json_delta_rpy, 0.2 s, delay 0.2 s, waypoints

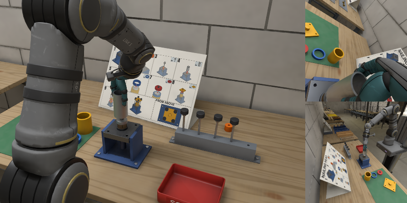R 496 112 206, 1 0 -100, 62 78 0, 37, tips 13 14 104, 20 63 105, 6 63 105. Base. Camera -174 -268 605, 82 33 -47, 38 -92 0

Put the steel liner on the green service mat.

{"arm": {"position": {"x": 3.2, "y": 46.2, "z": 18.1}, "rotation": {"roll": 0.0, "pitch": 0.1, "yaw": 0.3}, "grip": 0.27, "thumb": {"thumb_x": 1.9, "thumb_y": 21.3, "thumb_z": -5.0}, "index": {"index_x": -1.4, "index_y": -12.2, "index_z": -2.7}, "middle": {"middle_x": -0.4, "middle_y": -11.2, "middle_z": -3.2}}}
